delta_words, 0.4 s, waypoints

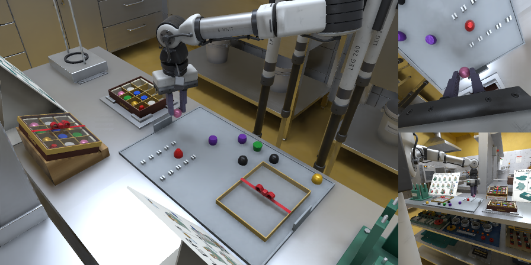R -59 513 730, 1 100 0, -91 0 -41, 25. Camera 604, 0 63 77, 100 -1 0

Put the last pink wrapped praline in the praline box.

R left 48 away 115 cw 18 close 3
